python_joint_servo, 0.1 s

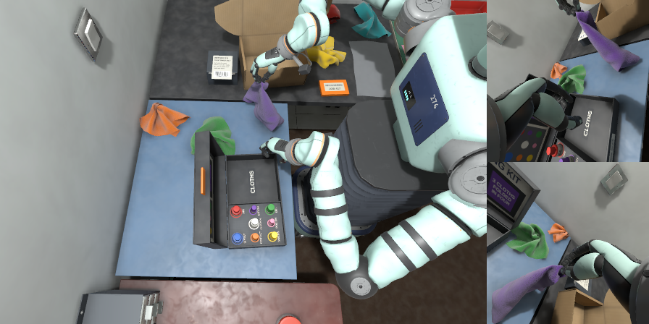R joints 81 65 -67 129 89 -106 123, 460 -158 233, 0 0 -100, 99 -12 0, 0, tips 13 42 103, 18 53 104, 4 53 105. L joints 50 42 -41 126 77 -103 71, 431 69 172, 0 0 -100, -82 58 0, 30, tips 13 -18 104, 17 -60 105, 4 -60 106. Torso joints 265. Base. Camera 539 379 870, -2 -39 -92, -100 1 2
right.servo_j([1.417, 1.131, -1.165, 2.243, 1.561, -1.854, 2.141])
right.gripper.move(0.000)
right.move_thumb(0.013, 0.042, 0.103)
right.move_index(0.018, 0.053, 0.104)
right.move_middle(0.004, 0.053, 0.105)
left.servo_j([0.876, 0.727, -0.718, 2.197, 1.343, -1.801, 1.231])
left.gripper.move(0.030)
left.move_thumb(0.013, -0.018, 0.104)
left.move_index(0.017, -0.060, 0.105)
left.move_middle(0.004, -0.060, 0.106)
torso.move(0.265)
base.move(0.000, 0.000, 0.000)

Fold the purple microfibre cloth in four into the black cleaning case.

right.servo_j([1.545, 1.069, -1.206, 2.179, 1.700, -1.969, 2.303])
right.move_thumb(0.016, 0.063, 0.091)
right.move_index(0.017, 0.040, 0.099)
right.move_middle(0.004, 0.045, 0.101)
left.gripper.move(0.029)
left.move_middle(0.004, -0.060, 0.105)
